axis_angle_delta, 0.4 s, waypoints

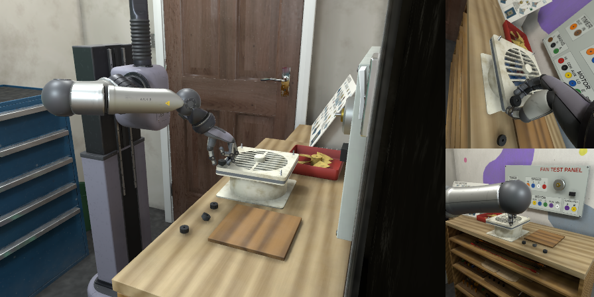R 426 -190 109, -1 0 -100, 79 62 -1, 26, tips 13 20 104, 19 59 105, 5 59 105, -8 34 55. Base. Camera 777 -1035 463, -36 87 -33, 92 38 0

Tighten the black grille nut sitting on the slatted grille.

position: 0.1 0.0 0.1; rotation: 0.00 -0.01 1.00 51.8; gripper: 2.5; thumb: 0.0 0.0 0.0; index: 0.0 -0.1 0.0; middle: 0.0 0.0 0.0; ring: 0.0 0.0 0.0
base: 0.0 0.0 0.0
